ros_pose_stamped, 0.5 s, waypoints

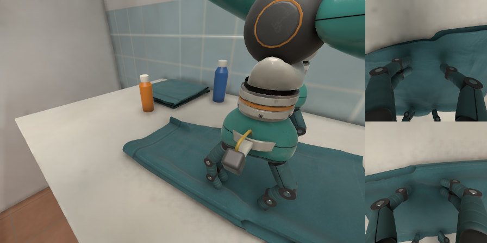R 371 92 36, 1 -1 -100, -6 100 -1, 55, tips 0 -37 146, 12 36 147, -12 35 146. L 547 102 41, 0 1 -100, 6 -100 -1, 56, tips 0 37 145, 12 -36 146, -12 -36 146. Base. Head 40 30. Camera 177 58 264, 66 56 -50, 64 -77 0
right_pose: {position: {x: 0.3708, y: 0.0921, z: 0.0355}, orientation: {x: -0.029, y: 1.000, z: -0.004, w: 0.005}}
right_gripper: {position: 0.0552}
right_thumb: {thumb_x: 0.0000, thumb_y: -0.0367, thumb_z: 0.1457}
right_index: {index_x: 0.0115, index_y: 0.0356, index_z: 0.1467}
right_middle: {middle_x: -0.0115, middle_y: 0.0355, middle_z: 0.1463}
left_pose: {position: {x: 0.5465, y: 0.1020, z: 0.0408}, orientation: {x: -1.000, y: -0.028, z: -0.001, w: 0.004}}
left_gripper: {position: 0.0556}
left_thumb: {thumb_x: 0.0000, thumb_y: 0.0369, thumb_z: 0.1450}
left_index: {index_x: 0.0115, index_y: -0.0358, index_z: 0.1463}
left_middle: {middle_x: -0.0115, middle_y: -0.0357, middle_z: 0.1464}
base: {forward: 0.0000, left: 0.0000, turn_left: 0.000}
head: {pan: 0.698, tilt: 0.524}

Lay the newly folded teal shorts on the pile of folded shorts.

right_pose: {position: {x: 0.3704, y: 0.0920, z: 0.0220}, orientation: {x: -0.029, y: 1.000, z: -0.004, w: 0.005}}
right_gripper: {position: 0.0557}
right_thumb: {thumb_x: 0.0000, thumb_y: -0.0370, thumb_z: 0.1457}
right_index: {index_x: 0.0115, index_y: 0.0353, index_z: 0.1468}
right_middle: {middle_x: -0.0115, middle_y: 0.0359, middle_z: 0.1464}
left_pose: {position: {x: 0.5464, y: 0.1021, z: 0.0262}, orientation: {x: -1.000, y: -0.028, z: -0.001, w: 0.004}}
left_gripper: {position: 0.0562}
left_thumb: {thumb_x: 0.0000, thumb_y: 0.0372, thumb_z: 0.1450}
left_index: {index_x: 0.0115, index_y: -0.0362, index_z: 0.1464}
left_middle: {middle_x: -0.0115, middle_y: -0.0361, middle_z: 0.1464}
